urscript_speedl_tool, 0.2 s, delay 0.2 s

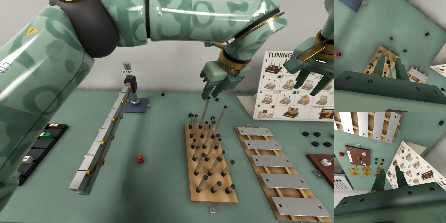R 390 182 295, 42 89 21, -46 1 89, 28. L 141 236 337, -10 95 30, 95 1 30, 28. Base. Head 17 43. Camera 430, 0 68 73, 100 0 0

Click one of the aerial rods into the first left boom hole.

speedl(in_tool([0.000, 0.000, 0.000, 0.00, 0.00, 0.00]), a=5) # right
rq_move(190) # right
speedl(in_tool([-0.022, 0.002, 0.054, 0.00, 0.00, 0.00]), a=5) # left
rq_move(190) # left
set_base([0.000, 0.000, 0.00])
set_head([0.00, 0.00])
